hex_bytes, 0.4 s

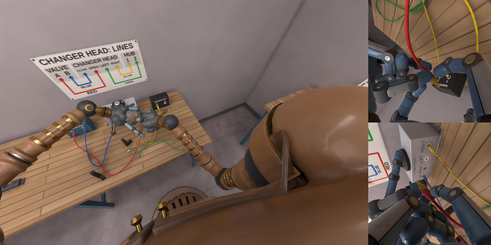R -283 649 479, -77 50 41, -13 50 -86, 0, tips 0 28 137, 15 0 182, 0 -24 91, -15 0 181. L -295 650 494, 64 71 31, -64 71 -31, 26, tips 0 23 163, 145 0 158, 0 -23 163, -141 0 162. Base. Camera 809, 0 81 58, 100 0 0

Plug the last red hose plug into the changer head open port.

800800800800800800FFF8008008008008008008008008008008008007FD96649B7DB797783DD6800800800800800800800800800800800800800800800
